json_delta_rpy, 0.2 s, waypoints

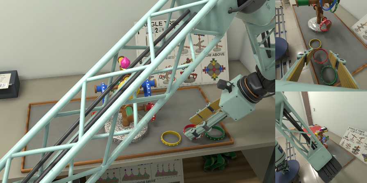R 625 -573 862, 31 53 -79, 87 -50 1, 71. Camera -222 -197 1642, 80 -16 -57, -19 -98 1

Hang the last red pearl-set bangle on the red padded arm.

{"arm": {"position": {"x": -16.9, "y": 18.4, "z": 42.0}, "rotation": {"roll": -1.6, "pitch": 2.2, "yaw": 1.0}, "grip": 0.35}}
